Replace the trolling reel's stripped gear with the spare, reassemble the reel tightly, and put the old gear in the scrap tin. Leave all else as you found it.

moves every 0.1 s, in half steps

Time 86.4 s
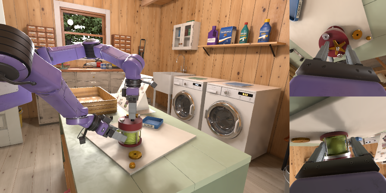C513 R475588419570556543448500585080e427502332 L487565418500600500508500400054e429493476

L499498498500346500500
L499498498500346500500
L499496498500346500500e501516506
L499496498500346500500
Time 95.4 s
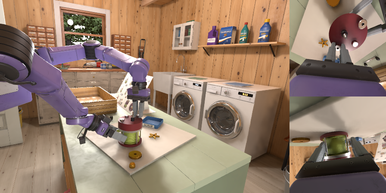C513 R475588419570556543448500585080e427502332 L493569428500600500403500523018e428494477

L500498500500346500500
L500498500500346500500
L500498500502344499500
L498498501502344499500e502514504
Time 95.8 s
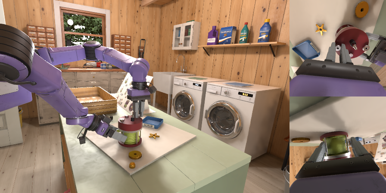C513 R475588419570556543448500585080e427502332 L493569428500600500413500451018e428495478

L498498501500344500500
L498498501500346500500
L498498501500346500500
L498498501500346500500
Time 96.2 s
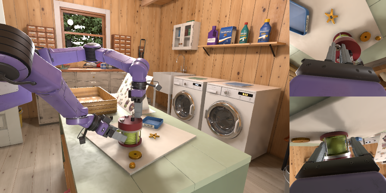C513 R475588419570556543448500585080e427502332 L493569428500600500491500400018e428497479

L497498499500346500500
L499498498500346500500
L499498498500346500500
L499498498500346500500
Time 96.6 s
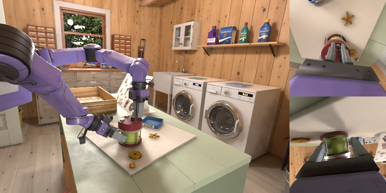C513 R475588419570556543448500585080e427502332 L493569428500600500569500428018e428499479

L499498498500344500500
L499498498500344500500
L499498498498346501500
L499498498498346501500
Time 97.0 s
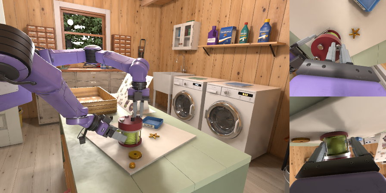C513 R475588419571556543448500585080e427502332 L493569428500600500600500506018e428500479

L499498498500346500500
L499498498500354500500
L499498498500392500500
L500498500500438500513
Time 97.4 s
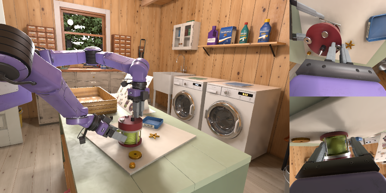C513 R475588419571556543448500585080e427502332 L493569428500600500566500575018e428502480

hold
hold
hold
hold
hold
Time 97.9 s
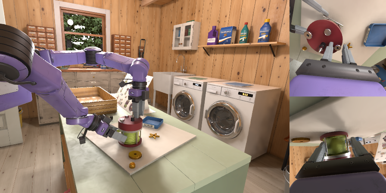C513 R475588419571556543448500585080e427502332 L493568428500600500557500582031e428502480

L499500498500548500500
L499502498500594500500
L499502498500634500500
L500500500500646500500e498494501
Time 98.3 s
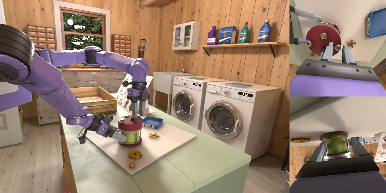C513 R475588419571556543448500585080e427502332 L493569428500600500584500554031e428501480

L500500500500652500500
L500500500500652500500
L500500500500652500500
L500498500500652500500
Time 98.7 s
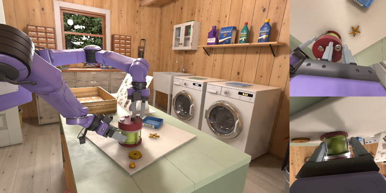C513 R475588419571556543448500585080e427502332 L493569428500600500596500474031e428500479

L500500500500652500500
L500500500500652500500
L500500500500652500500
L500498500500654500500
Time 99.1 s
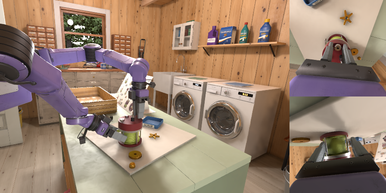C513 R475588419571556543448500585080e427502332 L493569428500600500544500410031e428498479

L500500500500654500500
L500498500500652500500
L500500500500652500500
L499500498500652500500
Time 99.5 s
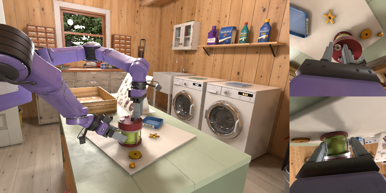C513 R475588419571556543448500585080e427502332 L493569428500600500462500407031e428496478

L499500498500652500500
L500500500500652500500
L500500500500652500500
L500500500500652500500
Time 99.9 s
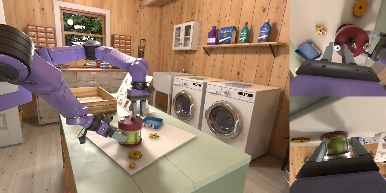C513 R475588419571556543448500585080e427502332 L493569428500600500406500467031e428495478

L500500500500652500500
L500498500500652500500e503498497
L500500500501654502500
L500500500501654502500
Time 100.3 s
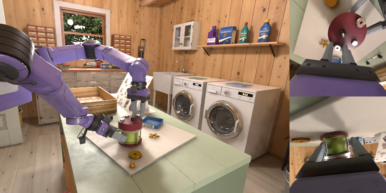C513 R475588419571556543448500585080e427502332 L493569428500600500413500549031e428494478

L500500500500652500500
L500500500500644500500
L500500500500606500500
L500500500500560500469
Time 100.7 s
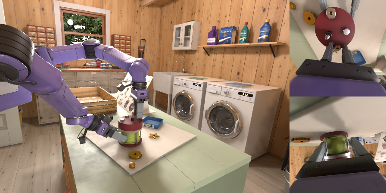C513 R475588419571556543448500585080e427502332 L493569428500600500473500596031e428493477

hold
hold
hold
L500498500500492500500
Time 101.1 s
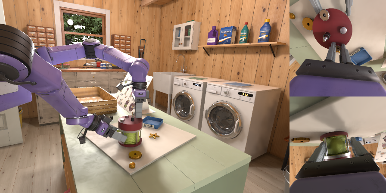C513 R475588419571556543448500585080e427502332 L493569428500600500483500599018e428493477

L500498500500452500500
L500498500500406500500
L500498500500370500500
L500498500500354500500
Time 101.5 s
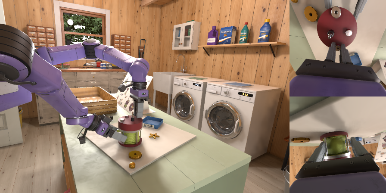C513 R475588419571556543448500585080e427502332 L493569428500600500447500585018e428493477

L500498500500350500500
L500498500500348500500
L498498501500346500500e502512504
L498498501500346500500
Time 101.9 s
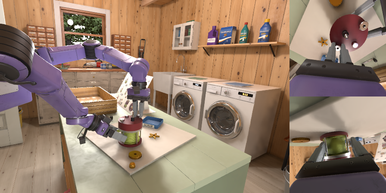C513 R475588419570556543448500585080e427502332 L493569428500600500401500517018e428494477

L498498501500346500500
L498498501500346500500
L498498501500346500500
L498498501500346500500
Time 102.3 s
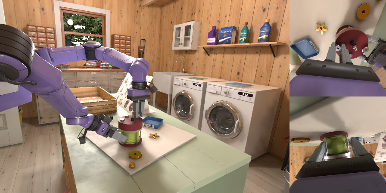C513 R475588419570556543447500585080e427502332 L493569428500600500423500437018e428496478

L497498499500346500500
L497498499500346500500
L497498499500346500500
L497498499500346500500
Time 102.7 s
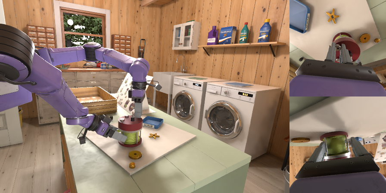C513 R475588419570556543447500585080e427502332 L493569428500600500497500400018e428497479

L497498499500348500500
L497498499500348500500e502516504
L497498499500346500500
L497498499500346500500
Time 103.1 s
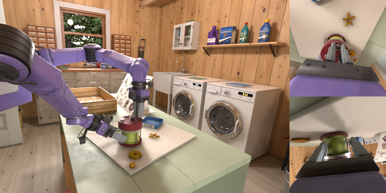C513 R475588419570556543447500585080e427502332 L493569428500600500573500432018e428499479

L497498499500346500500
L499498498500346500500
L499498498500346500500
L499498498500346500500
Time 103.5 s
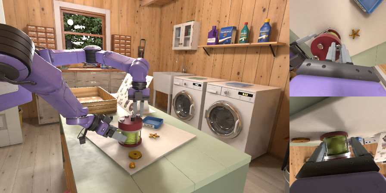C513 R475588419570556543448500585080e427502332 L493569428500600500599500510018e428501480

L499498498500346500500
L499498498500354500500
L499498498500394500500
L499498498500440500513
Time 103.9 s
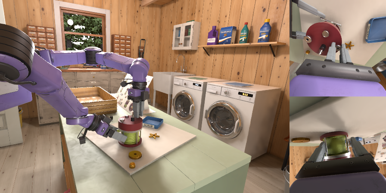C513 R475588419571556543448500585080e427502332 L493569428500600500563500578018e428502480

hold
hold
hold
hold
hold
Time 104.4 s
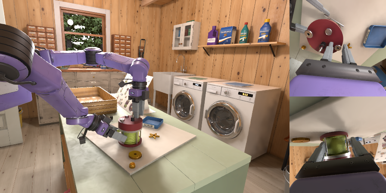C513 R475588419571556543448500585080e427502332 L493568428500600500554500584031e428502480

L498500501500548500500
L500500500500594500500
L501500502500632500500
L500500500500646500500
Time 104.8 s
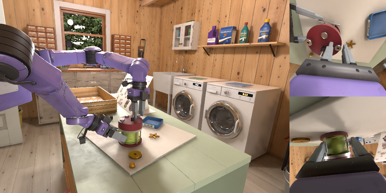C513 R475588419571556543448500585080e427502332 L493568428500600500582500557031e428501480

L500500500500650500500
L500500500500652500500
L500500500500654500500
L500498500500654500500
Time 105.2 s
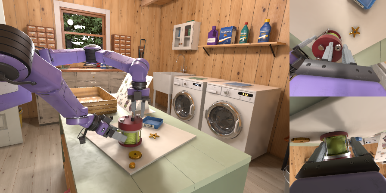C513 R475588419571556543448500585080e427502332 L493568428500600500597500478031e428499479

L500500500500652500500
L500500500500652500500
L500500500500652500500
L500500500500652500500e498496501
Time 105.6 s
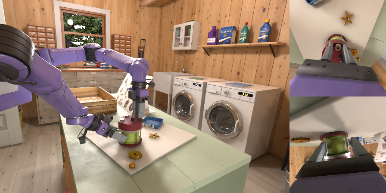C513 R475588419571556543448500585080e427502332 L493569428500600500548500412031e428497479

L500498500500652500500
L500498500500652500500
L500498500500652500500
L500500500500652500500
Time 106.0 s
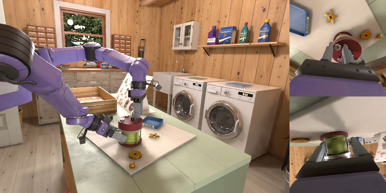C513 R475588419571556543448500585080e427502332 L493568428500600500466500406031e428496479

L500500500500654500500
L500500500500654500500
L500500500500652500500
L499500498501652502500
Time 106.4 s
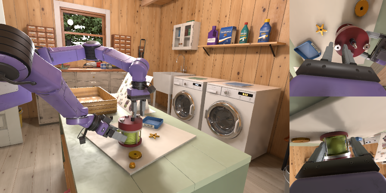C513 R475588419571556543448500585080e427502332 L493568428500600500407500463031e428495478

L499500498501652502500
L500500500500652500500
L502498499498652501500
L500500500500652500500
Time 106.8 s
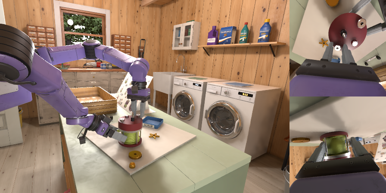C513 R475588419571556543448500585080e427502332 L493568428500600500411500545031e428493477

L500500500500652500500
L500500500500646500500
L500498500500606500500
L500500500500560500469
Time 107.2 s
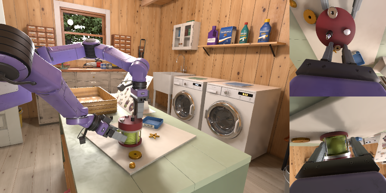C513 R475588419571556543448500585080e427502332 L493568428500600500469500595031e428492477

hold
hold
L500500500
L500500500500492500500
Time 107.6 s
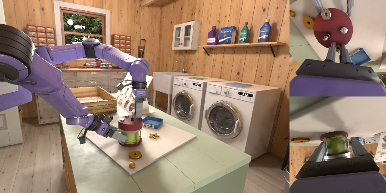C513 R475588419570556543448500585080e427502332 L493568428500600500479500598018e428492477

L500500500500454500500
L500500500501408502500e501510502
L500500500501372502500
L500500500500354500500
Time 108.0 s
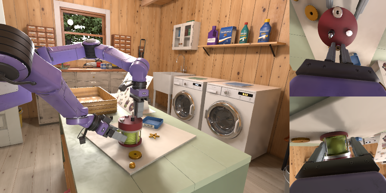C513 R475588419570556543448500585080e427502332 L493568428500600500444500583018e428493477

L500500500500350500500
L500500500500348500500
L500500500500348500500
L500500500500346500500
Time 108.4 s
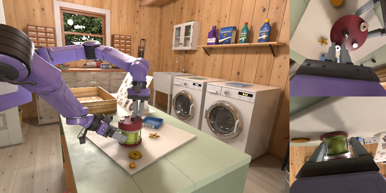C513 R475588419570556543448500585080e427502332 L493568428500600500401500514018e428494478

L500500500500346500500
L498500501500348500500
L498500501500348500500
L498500501501348502500
